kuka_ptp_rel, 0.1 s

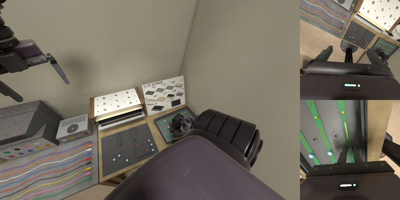R joints -17 -2 49 95 -55 -76 -62, 246 -439 16, 0 0 -100, -93 38 0, 20. L joints 148 -6 -135 67 -77 71 147, 513 23 603, 0 0 -100, 0 -100 0, 110. Torso joints 921. Base. Head -43 47. Camera 114 -58 805, 50 -46 -73, -68 -73 0

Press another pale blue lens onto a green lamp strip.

R: PTP_REL {A1 -0.01, A2 0.24, A3 -0.14, A4 -0.32, A5 0.19, A6 0.21, A7 -0.04}
R: GRIP(24.7)
L: PTP_REL {A1 -0.03, A2 -0.08, A3 -0.03, A4 -0.08, A5 0.01, A6 0.04, A7 0.00}
